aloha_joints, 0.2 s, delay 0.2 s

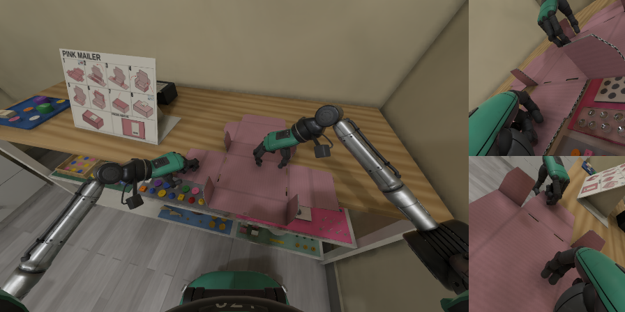R joints 38 38 -29 106 74 -83 -38, 466 -119 31, 0 1 -100, 22 98 1, 52, tips 15 13 124, 23 81 125, 6 79 125, -10 40 66, -21 39 60. L joints 0 39 -4 121 71 -56 -38, 441 158 -10, 21 -27 -94, -56 75 -35, 29, tips 16 -17 107, 16 -77 107, 7 -44 74, -10 -41 66, -21 -39 59. Torso joints 241. Base. Head 0 41. Camera 139 0 440, 66 0 -75, 0 -100 0
[-0.001, 0.677, -0.065, 2.105, 1.238, -0.974, -0.659, 0.30, 0.016, -0.017, 0.107, 0.016, -0.077, 0.107, 0.007, -0.044, 0.074, -0.010, -0.041, 0.066, -0.021, -0.039, 0.059, 0.669, 0.657, -0.499, 1.857, 1.293, -1.457, -0.664, 0.54, 0.015, 0.013, 0.124, 0.023, 0.081, 0.125, 0.006, 0.079, 0.125, -0.010, 0.040, 0.066, -0.021, 0.039, 0.060, 0.241, 0.000, 0.000, 0.000, 0.001, 0.719]

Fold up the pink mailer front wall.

[0.075, 0.661, -0.111, 2.052, 1.222, -0.983, -0.652, 0.30, 0.015, -0.016, 0.107, 0.016, -0.077, 0.108, 0.007, -0.044, 0.074, -0.010, -0.041, 0.066, -0.021, -0.039, 0.059, 0.631, 0.653, -0.514, 1.826, 1.273, -1.410, -0.709, 0.47, 0.015, 0.015, 0.124, 0.023, 0.078, 0.125, 0.006, 0.077, 0.125, -0.011, 0.040, 0.066, -0.021, 0.038, 0.060, 0.240, 0.000, 0.000, 0.000, -0.002, 0.719]
